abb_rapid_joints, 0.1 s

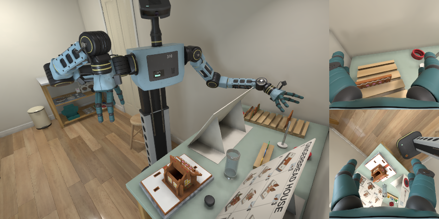R joints 107 81 -83 115 103 -110 -114, 383 -359 363, 0 0 -100, -86 50 0, 112, tips 19 -66 131, 19 66 131, -19 66 131, -19 -66 131. L joints -2 38 29 75 -96 37 -145, 545 600 155, 94 4 -35, 5 -100 0, 112, tips 19 86 119, 19 -86 119, -19 -87 119, -19 86 119. Torso joints 810. Base. Camera 929 -421 606, -80 40 -45, 48 87 -8
T_ROB_R: MoveAbsJ [107.0,81.3,-82.9,114.7,102.8,-110.4,-114.0], vmax, fine, tool0;
T_ROB_R: g_MoveTo 111.7;
T_ROB_R: Set_thumb [18.6,-65.9,131.1];
T_ROB_R: Set_index [18.6,65.8,131.2];
T_ROB_R: Set_middle [-18.6,65.7,131.2];
T_ROB_R: Set_ring [-18.6,-65.7,131.2];
T_ROB_L: MoveAbsJ [-2.2,38.1,28.9,74.8,-95.9,36.8,-144.7], vmax, fine, tool0;
T_ROB_L: g_MoveTo 111.7;
T_ROB_L: Set_thumb [18.7,86.3,118.7];
T_ROB_L: Set_index [18.6,-86.5,118.6];
T_ROB_L: Set_middle [-18.6,-86.6,118.8];
T_ROB_L: Set_ring [-18.6,86.2,118.7];
Set_torso [810.0];
Set_base [0.0,0.0,0.0];

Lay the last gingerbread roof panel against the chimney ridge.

T_ROB_R: Set_thumb [18.6,-65.8,131.2];
T_ROB_R: Set_index [18.6,65.7,131.2];
T_ROB_L: MoveAbsJ [-1.0,35.4,27.1,71.1,-109.0,27.2,-133.7], vmax, fine, tool0;
T_ROB_L: g_MoveTo 111.4;
T_ROB_L: Set_thumb [18.7,86.4,118.0];
T_ROB_L: Set_middle [-18.6,-86.8,118.6];
T_ROB_L: Set_ring [-18.6,86.3,118.7];
Set_base [-0.1,-0.2,0.0];
